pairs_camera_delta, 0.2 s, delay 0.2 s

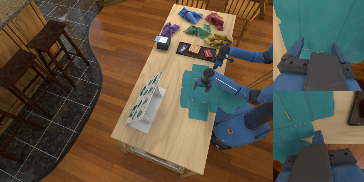R 677 -201 1481, 6 49 87, 22 -86 47, 0. L 519 -14 1383, 7 49 87, 97 16 -17, 90. Base. Camera 1296, -7 -49 -87

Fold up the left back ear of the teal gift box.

R: position x=-1 y=+0 z=+1 rotation rx=+0.0 ry=+0.1 rz=+0.0 | L: position x=-1 y=+0 z=+1 rotation rx=+0.0 ry=+0.1 rz=+0.0 | base forward=+1 left=+0 turn_left=+0.0
